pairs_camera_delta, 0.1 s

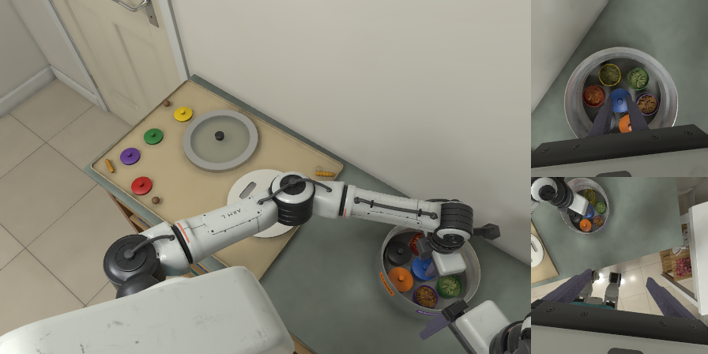R 280 287 581, 3 53 85, 46 75 -48, 128. L 387 208 966, 16 49 86, 16 85 -51, 30. Base. Camera 1808, -3 -53 -85

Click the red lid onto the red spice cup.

R: position x=+0 y=+0 z=+0 | L: position x=-19 y=-21 z=-21 | base forward=+0 left=+0 turn_left=+0.0
